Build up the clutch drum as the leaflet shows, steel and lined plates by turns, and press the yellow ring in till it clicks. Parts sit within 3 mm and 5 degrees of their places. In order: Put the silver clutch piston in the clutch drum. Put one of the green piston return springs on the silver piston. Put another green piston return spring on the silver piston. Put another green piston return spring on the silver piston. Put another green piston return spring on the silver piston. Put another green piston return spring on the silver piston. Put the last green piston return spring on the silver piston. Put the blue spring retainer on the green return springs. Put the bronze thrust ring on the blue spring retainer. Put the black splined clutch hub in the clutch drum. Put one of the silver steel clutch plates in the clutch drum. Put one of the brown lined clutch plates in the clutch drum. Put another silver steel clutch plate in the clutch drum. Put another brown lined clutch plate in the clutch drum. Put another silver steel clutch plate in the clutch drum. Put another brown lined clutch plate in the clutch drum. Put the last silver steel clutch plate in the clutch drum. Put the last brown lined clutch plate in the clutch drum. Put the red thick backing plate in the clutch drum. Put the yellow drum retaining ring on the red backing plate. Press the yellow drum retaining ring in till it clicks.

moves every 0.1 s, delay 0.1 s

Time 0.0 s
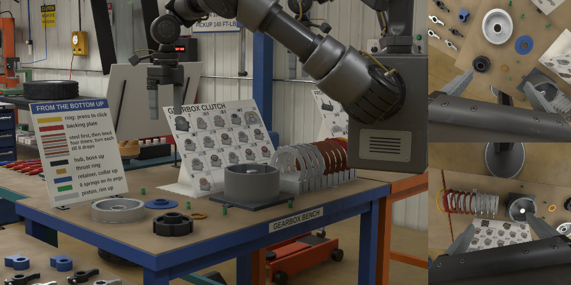C509 R562521699500600500457500410110e622438730 L468543636500600500543500590110e507467586

hold
R500497500 L500497500
R500491500e500491500 L500491500e500491500
R500483500e500482500 L500482500e500482500
R501475500e500476500 L501475500e500475500
R501471500e502475498 L501471499e502474501
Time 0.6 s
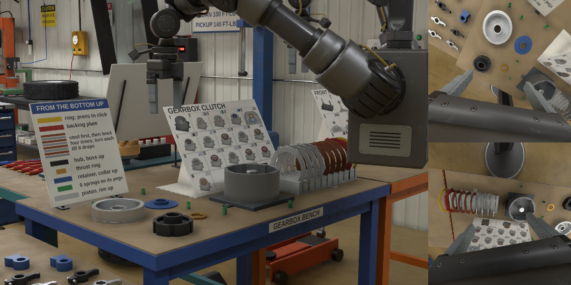C509 R562515700500600500457500410110e622433730 L468537636500600500543500590110e507461586

R500471500e502476498 L500472500e502475501
R500476500e500477499 L500476500e500477501
R500479500e499478501 L500479500e499478500
R500479500e499477501 L500479500e499478499
R500483500e497478502 L500483500e497480498
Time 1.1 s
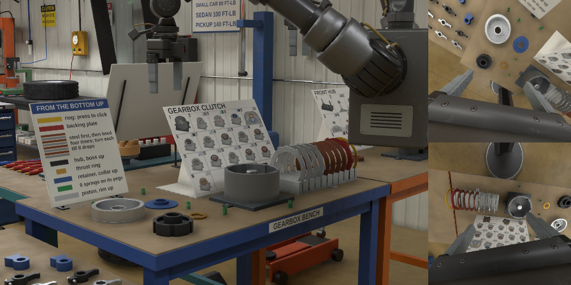C509 R562503700500600500457500410110e623421730 L468525636500600500543500590110e508450587

R500490499e497486502 L500490500e498487499
hold
R500500500
hold
hold
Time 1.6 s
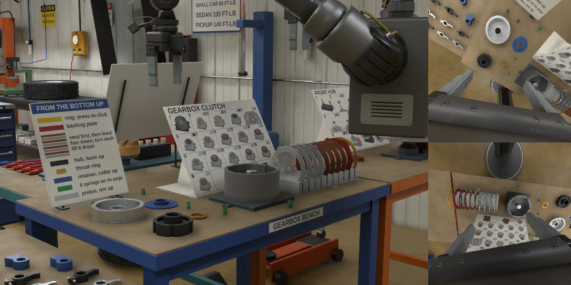C509 R562501700500600500457500410110e622418730 L468522636500600500543500590110e507446586

hold
B500500497
B500500485
B500500468
R501500502 L501500502 B500500451
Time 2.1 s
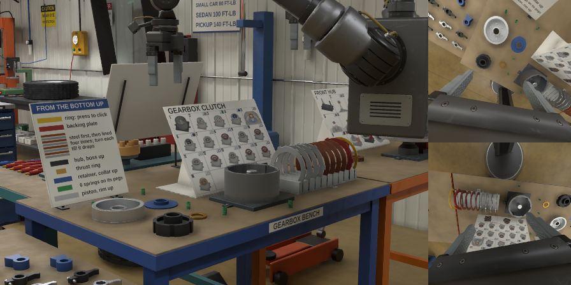C509 R564500701500600500453500412110e626418730 L468522642500600500547500588110e506446591

L502499504 B500500438
B500500431
R502500501 L502499502 B500500431
B500500436
B500500445
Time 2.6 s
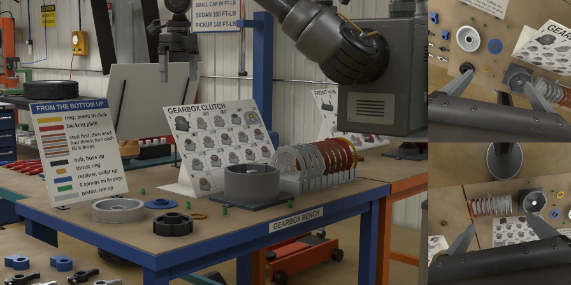C509 R584501715500600500434500425110e650418728 L477522679500600500566500575110e501446621

L499500498 B500500460
B500500477
L498500498
R498500498 L498500497
hold
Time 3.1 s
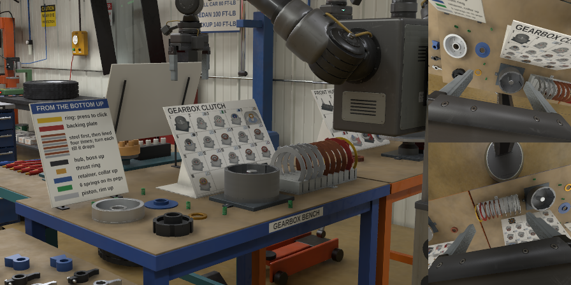C509 R591500717500600500428500430110e658418725 L481522690500600500572500570110e500446630

hold
hold
hold
hold
hold
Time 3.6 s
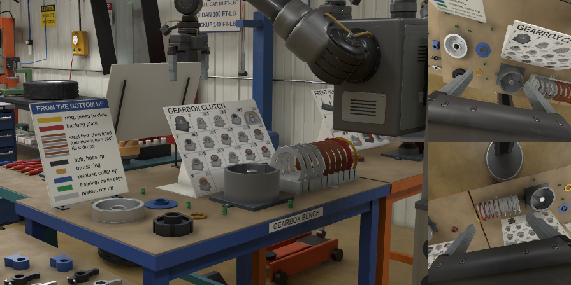C509 R591501717500600500429500430110e658418725 L481522690500600500571500570110e500446630

hold
L492512491500497500472
L484525483500495500500
L476537475500493500500
L472541472500492500500
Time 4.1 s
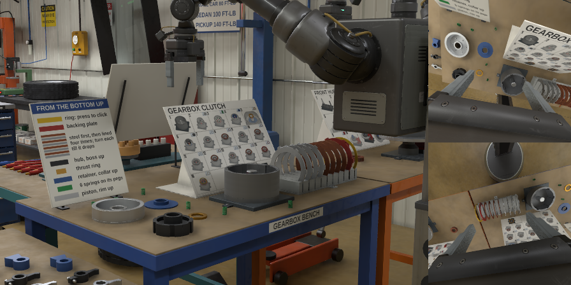C509 R591501717500600500429500430110e658418725 L476530684500600500568500574091e494451625

L471543469500491500500
L472543470500491500500e478524477
L473543471500491500500e478529477
L473542471500491500500e478533477
L472543470500491500500e480533478
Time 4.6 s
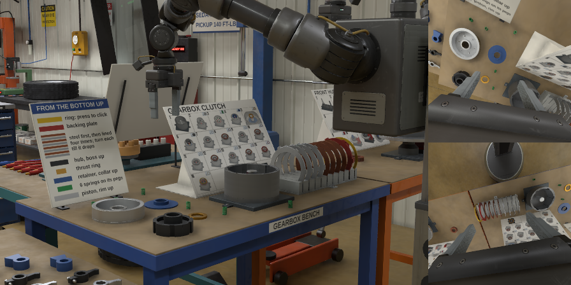C509 R591501717500600500429500430110e658418725 L463549671500600500557500582082e485462616

L471543470500491501500e482535479
L471543470500491501500e484536480
L472543471500491500500e487534481
L472543471500491500500e489534483
L472543470500491501500e491534484
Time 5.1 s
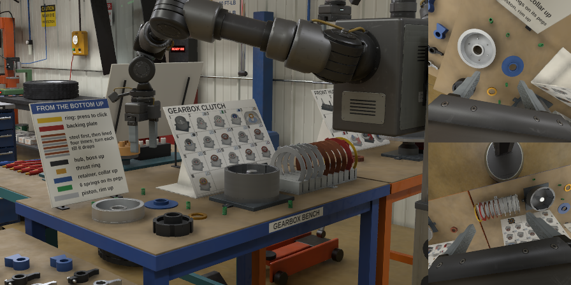C509 R590500717500600500429500430110e658417725 L449570657501600500544500590082e476479606

L472542470500490501500e492535485
L472542471500491500500e494535489
L476539475501492500500e496531493
L482536481501494500500e497526495
L489532488500496501500e498526498
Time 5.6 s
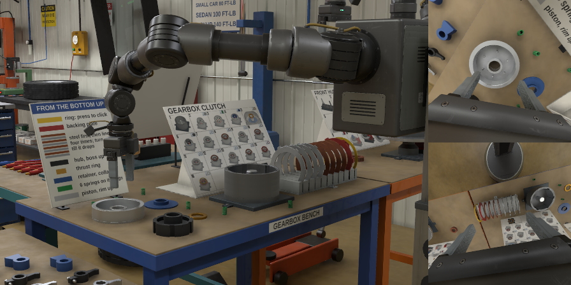C509 R590500717500600500429500430110e658418725 L436592642501600500529499596082e473498600

L494530494e499526502
L498521498
hold
L500500500
hold
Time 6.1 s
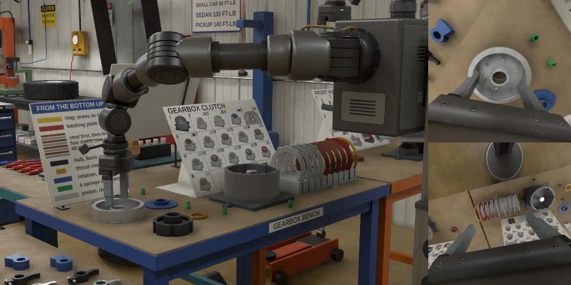C509 R590500717500600500429500430110e658418725 L434601641500600500527500596082e473505601

hold
L500500500
hold
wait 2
L501506500
L501512500
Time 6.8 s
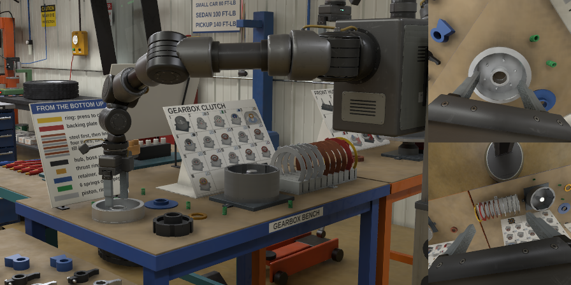C509 R590501717500600500429500430110e658418725 L434601641500600500527500596082e473505601

L501516500
L500515501
L501511500
L501505501500500500528
L500501500
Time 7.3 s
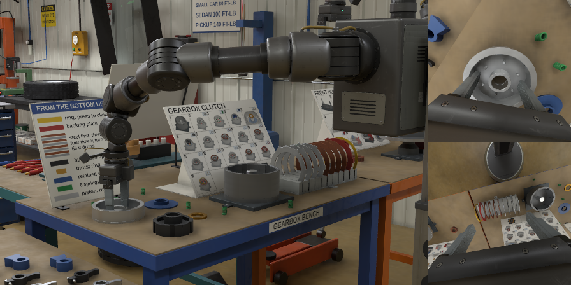C509 R590501717500600500429500430110e658418725 L434607641500600500527500596082e473509602

hold
L500501500
hold
hold
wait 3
L500491499
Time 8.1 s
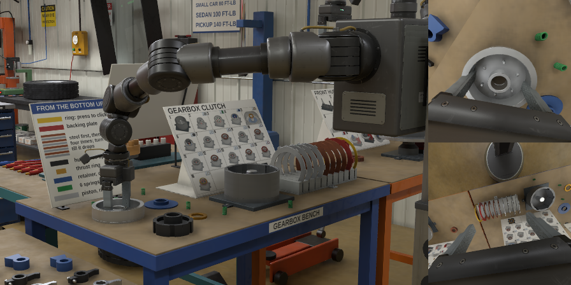C509 R591501717500600500429500430110e658418725 L435607641500600500527500596098e473509603

L501481500
L503465502
L509458505500501500500
L520462509500506500500
L533474515500511500500e500480491
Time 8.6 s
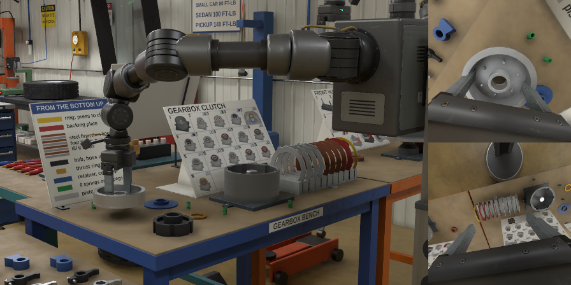C509 R590500717500600500429500430110e658418725 L436595642500600500528500596098e473503599

L544483520500516500500e500484493
L550486523500517500500e501485500
L554486525500518500500
L555485525500518500500
L555484526500518499500
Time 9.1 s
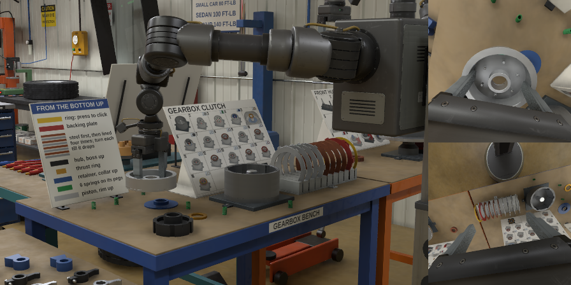C509 R590501717500600500429500430110e658418725 L461587653499600500556501583098e473495599

L554485525500518499500
L551487524500519499500
L548489523500520499500e504488524
L548490522500520499500e506487529
L551490524500519500500e509481535
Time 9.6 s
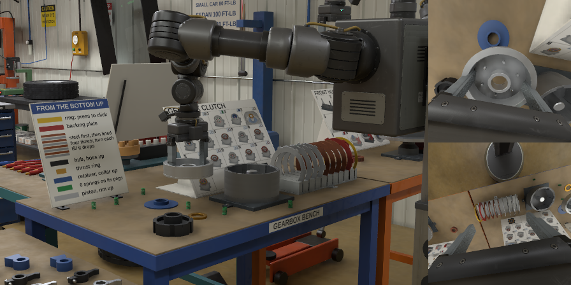C509 R590501717500600500429500430110e658418725 L485582665500600500579500561098e475490610

L553491524500516500500e511483538
L554493525500514500500e514487542
L552494524500513499500e515493541
L547495522500512499500e515495538
L542497519500511499500
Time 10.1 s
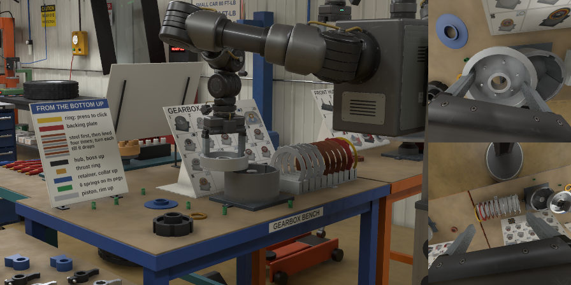C509 R591501717500600500429500430110e658418725 L508580676500600500591500542098e480486626

L536498516500510500500
L531498514500509500500
L525498511500508500500
L519499508500506500500
L513498505500504500500
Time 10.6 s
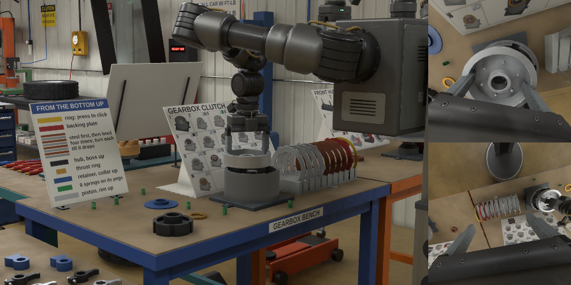C509 R591501717500600500429500430110e658418725 L525580683500600500597500526098e487485642

L507498502
hold
hold
L500498500
hold
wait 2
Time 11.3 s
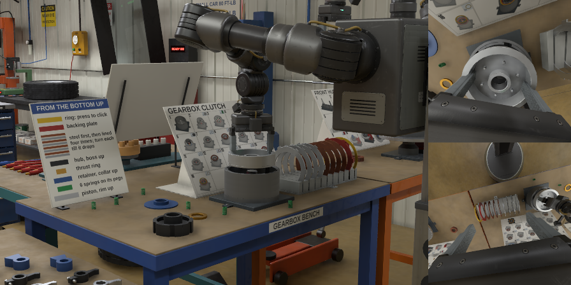C509 R590501717500600500429500430110e658418725 L526580684500600500597500525098e488486644

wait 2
L501502501501501497500
L502506502502501495500
L501508501502500495500
L500506500501500497500
L499503499
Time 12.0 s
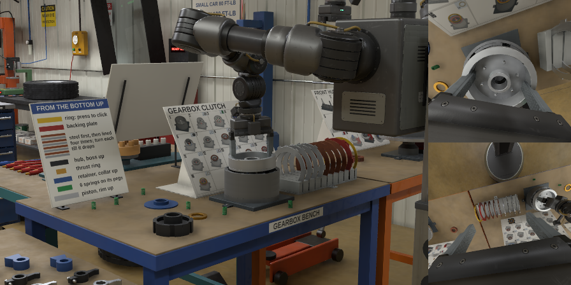C509 R590501717500600500429500430110e658418725 L526583684506600502597494524098e486489641

L498500499
L498499500499500502500
L499500500499500504500
L500501500499500505500
L500502500499500504500
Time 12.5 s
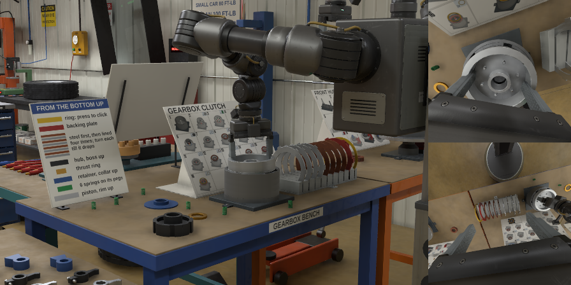C509 R591500717500600500429500430110e658418725 L526584684502600501597497524098e487490643

L500501500499500503500
hold
hold
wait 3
L500502500
L501508500
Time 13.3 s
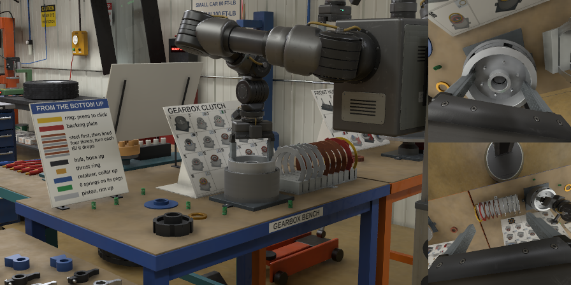C509 R591500717500600500429500430110e658418725 L526585684500600500597500524098e488490645

L501516500e501509504
L501521500
L500524500
L500525500
L500523500
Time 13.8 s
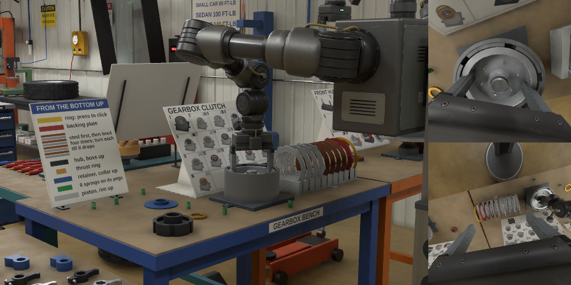C509 R591501717500600500429500430110e658418725 L526596684500600500597500524098e488498647

L501518500
L500510500
L500503500
L500499500
hold
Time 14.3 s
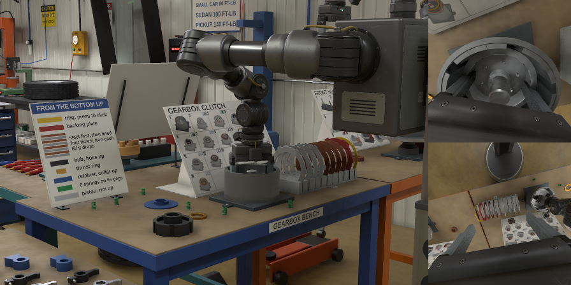C509 R591501717500600500429500430110e658418725 L526601684500600500597500524098e489502647

hold
hold
L500499500500500500490
L500499500500500500490
L500499500500500500490
hold
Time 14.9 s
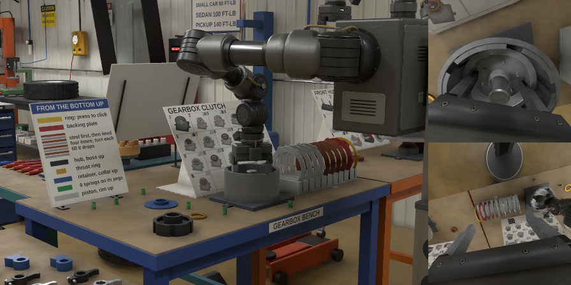C509 R591501717500600500429500430110e658418725 L526601684500600500597500524086e489502647

hold
hold
L501482500
L499465499500500500460e497471494
L490452498501501500460e495460486
L479453494500502501460
